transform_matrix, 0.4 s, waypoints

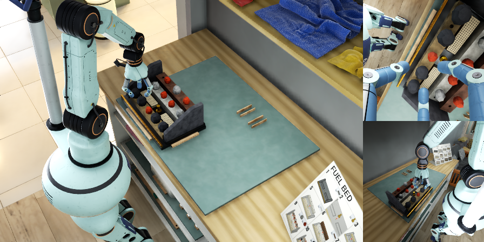R 260 145 194, 0 0 -100, 100 -1 0, 50, tips 0 -33 147, 28 16 146, -29 17 147. Base. Camera -273 -1142 1436, 34 61 -72, 85 -53 -5
matrix: 0.009 1.000 -0.004 0.260 1.000 -0.009 0.002 0.145 0.002 -0.004 -1.000 0.194; gripper: 0.050; thumb: 0.000 -0.033 0.147; index: 0.028 0.016 0.146; middle: -0.029 0.017 0.147
base: 0.000 0.000 0.000

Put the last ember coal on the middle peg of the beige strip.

matrix: 0.009 1.000 -0.007 0.254 1.000 -0.009 0.000 0.145 0.000 -0.007 -1.000 0.204; index: 0.029 0.016 0.146; middle: -0.029 0.016 0.146
base: 0.000 0.000 0.001
